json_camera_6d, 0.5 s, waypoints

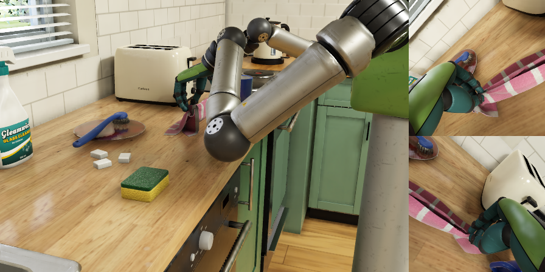R 42 -153 1393, -10 93 35, -92 -21 31, 0, tips 14 37 124, 22 49 125, 5 49 125, -12 47 122, -27 49 110. L -40 -84 1217, -9 93 35, 92 21 -32, 0, tips 16 -44 124, 21 -58 125, 4 -53 126, -13 -50 121, -27 -52 110. Camera 391, 1 -95 -32
{"right": {"position": [0.042, -0.153, 1.393], "rotation": [-0.367, 0.294, -0.882, -0.925, -0.215, 0.314], "gripper": 0.000, "thumb": [0.014, 0.037, 0.124], "index": [0.022, 0.049, 0.125], "middle": [0.005, 0.049, 0.125], "ring": [-0.012, 0.047, 0.122], "little": [-0.027, 0.049, 0.110]}, "left": {"position": [-0.040, -0.084, 1.217], "rotation": [0.373, -0.296, 0.879, 0.923, 0.212, -0.321], "gripper": 0.000, "thumb": [0.016, -0.044, 0.124], "index": [0.021, -0.058, 0.125], "middle": [0.004, -0.053, 0.126], "ring": [-0.013, -0.050, 0.121], "little": [-0.027, -0.052, 0.110]}}

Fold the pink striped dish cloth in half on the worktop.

{"right": {"position": [0.112, -0.095, 1.381], "rotation": [-0.364, 0.290, -0.885, -0.913, -0.298, 0.279], "gripper": 0.000, "thumb": [0.017, 0.057, 0.116], "index": [0.020, 0.036, 0.119], "middle": [0.005, 0.044, 0.122], "ring": [-0.012, 0.047, 0.122], "little": [-0.027, 0.049, 0.110]}, "left": {"position": [0.024, -0.033, 1.208], "rotation": [0.373, -0.293, 0.881, 0.911, 0.297, -0.286], "gripper": 0.000, "thumb": [0.017, -0.064, 0.115], "index": [0.020, -0.048, 0.121], "middle": [0.005, -0.045, 0.122], "ring": [-0.013, -0.050, 0.121], "little": [-0.027, -0.052, 0.109]}}
